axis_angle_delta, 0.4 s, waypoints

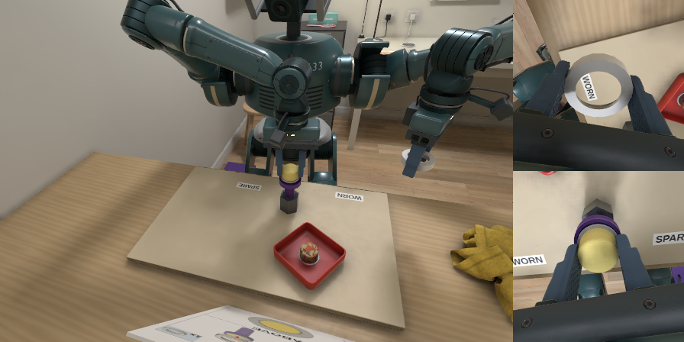R 357 16 137, 0 1 -100, 0 -100 -1, 36. L 364 267 180, 0 0 -100, 82 -57 0, 58. Base. Camera 836 33 509, -77 -15 -61, -16 99 -5

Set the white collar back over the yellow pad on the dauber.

right position: 0.0 0.0 -0.6; gripper: 3.0
left position: 0.0 0.0 0.0; gripper: 4.8
base: 0.0 0.0 0.0
